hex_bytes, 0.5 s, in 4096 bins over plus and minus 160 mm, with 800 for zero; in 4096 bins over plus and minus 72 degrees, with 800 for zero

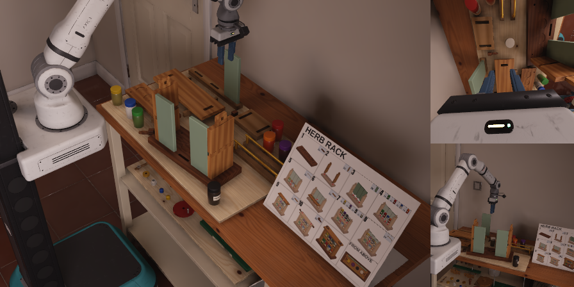R 37 1019 1653, -4 100 -2, -76 -4 -64, 34. Base. Camera 1310, 0 65 76, 100 0 0

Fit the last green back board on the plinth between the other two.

5714B2823822816830B1A800800800
